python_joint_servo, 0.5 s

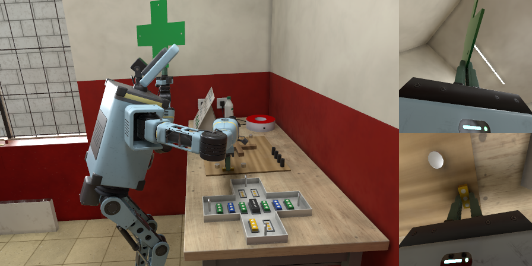R joints 105 68 -89 124 -96 87 79, 402 -314 29, 0 -1 -100, -39 -92 1, 19. L joints 53 -11 25 137 -58 24 132, 345 343 477, 7 3 100, -87 -49 8, 4. Torso joints 440. Base. Camera -249 -1416 635, 40 86 -32, 90 -43 -5
right.servo_j([1.835, 1.188, -1.545, 2.158, -1.672, 1.523, 1.377])
right.gripper.move(0.019)
left.servo_j([0.928, -0.186, 0.432, 2.398, -1.019, 0.416, 2.303])
left.gripper.move(0.004)
torso.move(0.440)
base.move(0.000, 0.000, 0.000)

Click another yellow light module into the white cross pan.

right.servo_j([1.885, 1.194, -1.523, 2.165, -1.617, 1.569, 1.371])
right.gripper.move(0.000)
left.servo_j([0.928, -0.180, 0.431, 2.397, -1.020, 0.415, 2.307])
left.gripper.move(0.000)
